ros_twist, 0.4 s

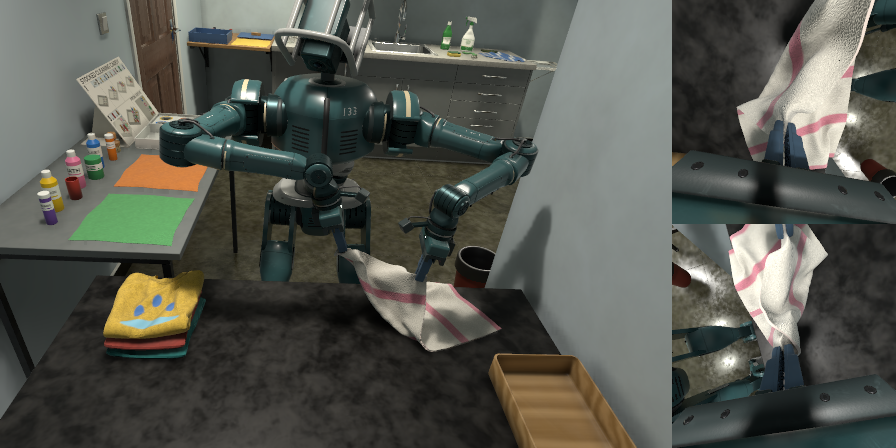R 366 54 936, 0 33 -94, 100 -3 -1, 4. L 410 247 891, 1 -16 -99, -100 9 -2, 4. Base. Camera 1255 -31 1540, -85 6 -52, 3 100 8

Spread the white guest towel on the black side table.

right_twist: {linear: {x: 0.025, y: -0.095, z: 0.076}, angular: {x: -0.04, y: -0.03, z: 0.04}}
right_gripper: {position: 0.000}
left_twist: {linear: {x: -0.035, y: -0.067, z: 0.148}, angular: {x: 0.03, y: 0.01, z: 0.13}}
left_gripper: {position: 0.000}
cmd_vel: {linear: {x: 0.000, y: 0.000}, angular: {z: 0.000}}
